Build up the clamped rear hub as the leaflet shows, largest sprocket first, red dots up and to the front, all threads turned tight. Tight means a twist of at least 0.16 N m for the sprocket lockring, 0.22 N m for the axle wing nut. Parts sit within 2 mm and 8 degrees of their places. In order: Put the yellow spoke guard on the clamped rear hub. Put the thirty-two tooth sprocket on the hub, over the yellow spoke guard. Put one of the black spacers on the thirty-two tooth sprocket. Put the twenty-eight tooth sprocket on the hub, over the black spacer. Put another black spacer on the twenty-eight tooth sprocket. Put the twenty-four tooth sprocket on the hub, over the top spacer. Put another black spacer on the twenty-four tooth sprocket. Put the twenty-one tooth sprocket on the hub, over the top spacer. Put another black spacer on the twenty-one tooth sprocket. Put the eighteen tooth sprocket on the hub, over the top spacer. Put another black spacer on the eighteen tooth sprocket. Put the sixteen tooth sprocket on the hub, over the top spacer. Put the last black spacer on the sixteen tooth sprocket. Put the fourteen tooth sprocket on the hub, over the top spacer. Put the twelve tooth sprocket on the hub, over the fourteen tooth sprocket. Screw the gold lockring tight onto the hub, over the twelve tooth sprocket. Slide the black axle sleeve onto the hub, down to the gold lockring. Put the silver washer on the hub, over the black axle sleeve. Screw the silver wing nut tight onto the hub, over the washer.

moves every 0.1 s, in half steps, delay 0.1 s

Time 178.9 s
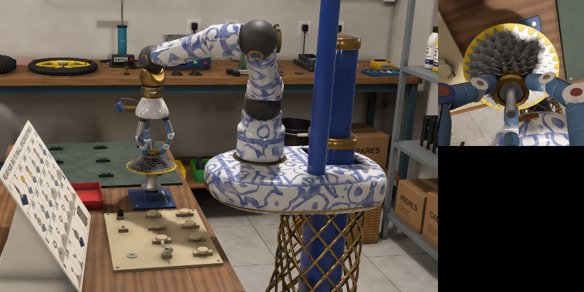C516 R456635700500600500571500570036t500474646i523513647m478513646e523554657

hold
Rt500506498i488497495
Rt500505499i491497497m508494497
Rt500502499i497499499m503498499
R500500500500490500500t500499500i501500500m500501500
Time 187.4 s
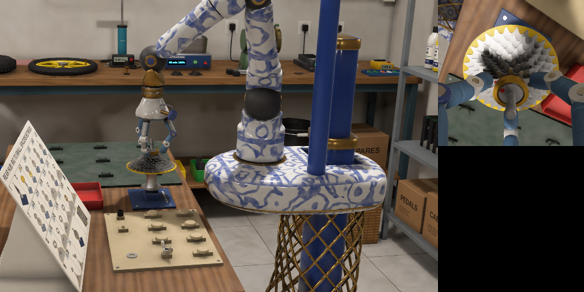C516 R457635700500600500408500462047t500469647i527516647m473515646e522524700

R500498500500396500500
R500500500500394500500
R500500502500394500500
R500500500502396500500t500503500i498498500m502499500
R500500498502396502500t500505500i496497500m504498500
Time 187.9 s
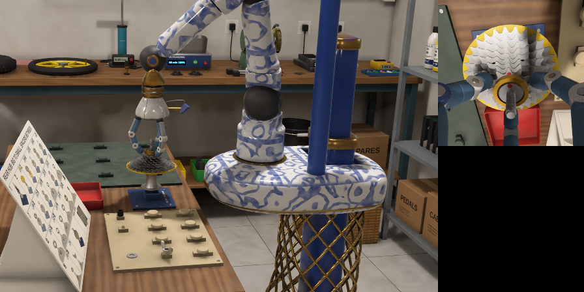C516 R457635700500600500478500402046t500469647i527516647m473515646e520522708

R500500500500404502500t500505500e499498510
R500500502500438500500t500502500i496498500m504498500
Rt500499500i496498500m504498500
Rt500504499i496498499m504498499
Rt500510497i490494496m510495496
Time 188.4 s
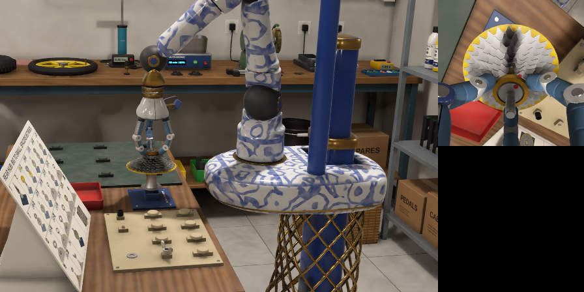C516 R457635700500600500524500403039t500472647i523513647m476513647e519522709

R500500500500508500500t500514495i484491492m516491492
R500500500500542500500t500514495i483490492m516491492
R500500500500580500500i485491493
R500498500500600500500t500513495i485492493m515490493
R500498500498606500500e507504479
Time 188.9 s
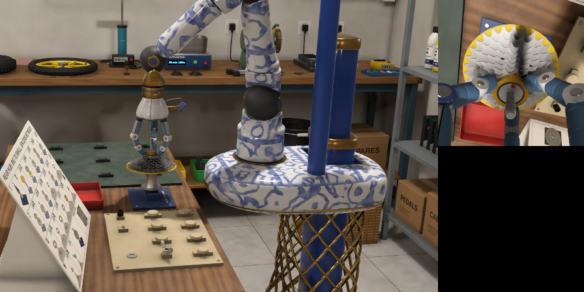C516 R457636700500600500486500401035t500474646i522512646m478514646e520522708

R500498500498606500500m514489493
R500498498500606500500
R500498500500606498500
R500498500500604500500e508510461
R500498500500604500500
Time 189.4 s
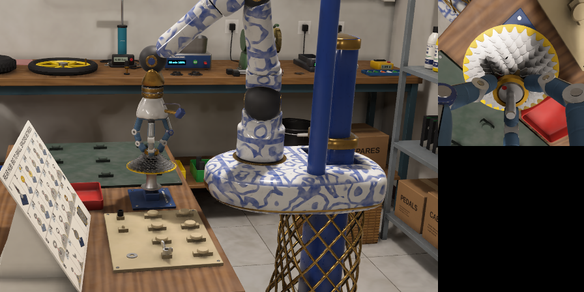C516 R456635700500600500407500464035t500474646i522512646m478513646e521524699

R502498500500606500500i485493493e512518447
R500498500498606500500
R500498500500604500500
R502498500500604500500e508532434
R502498500500604500500
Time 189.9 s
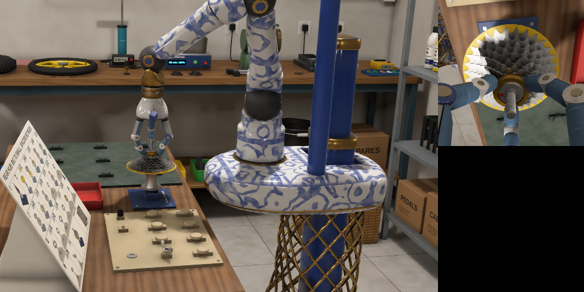C516 R456635700500600500417500556035t500475646i521513646m478514646e524530684

R502498500500604500500
R502500500500604498500
R500500500500606498500
R502498500500604500500e499550439
R502498500500604500500
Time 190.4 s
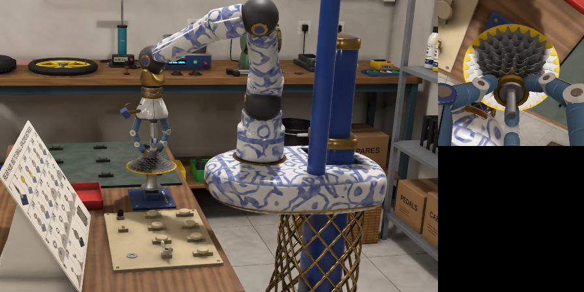C516 R456635700500600500498500600035t500475646i522513646m478514646e524541668

R502500500500604498500
R500500500500606498500i483494493m513487493
R500500500500600500500i482497493m511485493
R502498500500564500500i480500493m510483493
Ri478503493
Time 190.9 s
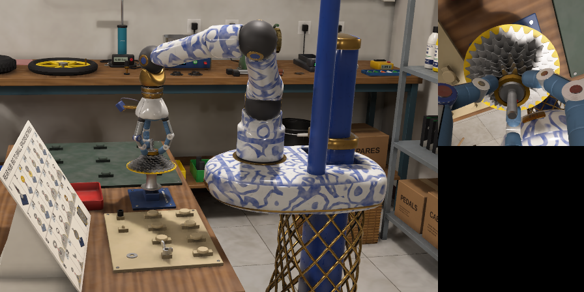C516 R456635700499600500573501569035t500476646i525508646m479516646e523552658

R502500500
hold
R502500500500506500500i482496493
R502500500500530498500e498522484
R502500500500552498500
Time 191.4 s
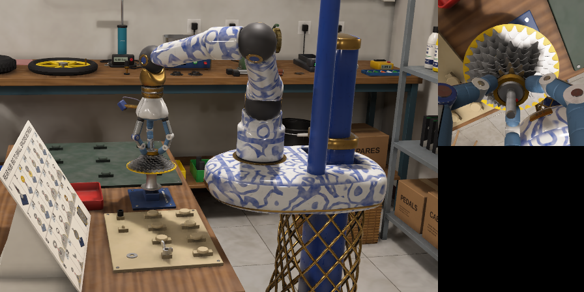C516 R456635700500600500579500561035t500475646i522514646m479515646e522554657

R500500498500542500500
hold
Ri484492493m511489494
hold
Rt500510496i488492495m509493496
R500500500500492500500t500503499i496498499m503497499
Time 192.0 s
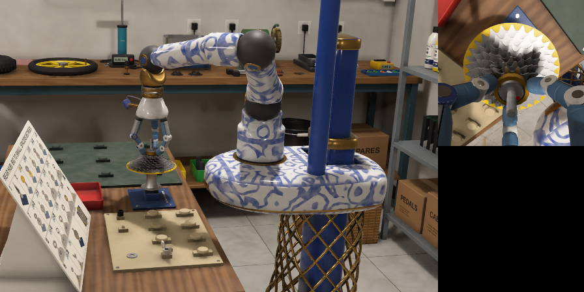C516 R456635700500600500589501546035t500475646i521516646m478511645e522557655

R500500500500484500500t500499500i500501500m499500500
R500500502500482500500t500499500i501501500m499501500
R500496500500482500500i500499500m501500500
R500476500500486500500i501500500m500501500
R500452500500490500500t500502499i500495499m502501500
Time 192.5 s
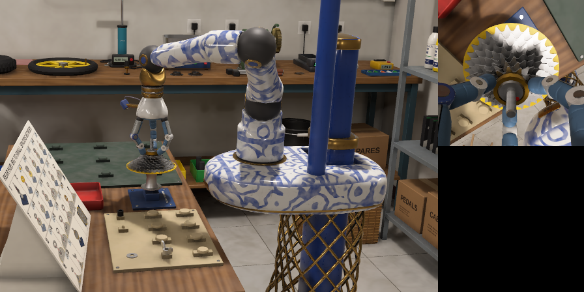C516 R456634700500600500581500558038t500473647i522518647m477512646e523554657

R499440494502488500500t500507498i493491497m508497498
R492442483500484500500t500512496i487488494m514493494
R485462463500482498500t500502501i499498501m502499501
R478482444500482498500t500499501i501500501m500500501
R469500423500480500500t500503499i497498499m504498499
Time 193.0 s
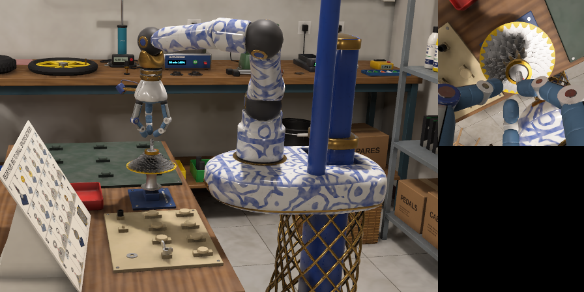C516 R454622695500600500573500568021t500480645i515509644m485509644e527551659

R465512410498476500500t500500501i500500501m500500501
R462526403498474500500t500504499i495497498m504497498e489526482
R464540406498474502500t500496502i505503503m494503503
R467556412498474502500
R469572421498474502500
